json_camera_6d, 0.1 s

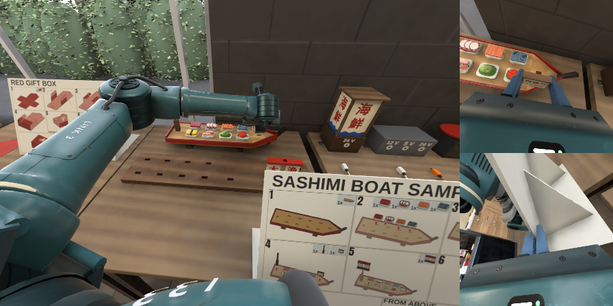R 446 188 260, -88 45 14, 8 -15 99, 3. L 105 -110 631, 8 0 100, 100 6 -8, 49. Base. Head 20 40. Camera 1218, 0 -77 -64
{"right": {"position": [0.446, 0.188, 0.260], "rotation": [-0.466, -0.880, -0.095, 0.083, -0.151, 0.985], "gripper": 0.003}, "left": {"position": [0.105, -0.110, 0.631], "rotation": [0.063, -0.998, -0.004, 0.995, 0.063, -0.077], "gripper": 0.049}, "base": [0.000, 0.000, 0.000], "head": [0.346, 0.691]}

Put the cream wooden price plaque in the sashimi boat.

{"right": {"position": [0.446, 0.188, 0.260], "rotation": [-0.460, -0.883, -0.096, 0.079, -0.148, 0.986], "gripper": 0.000}, "left": {"position": [0.111, -0.120, 0.643], "rotation": [0.063, -0.998, -0.004, 0.995, 0.063, -0.077], "gripper": 0.038}, "base": [0.000, 0.000, 0.000], "head": [0.345, 0.690]}
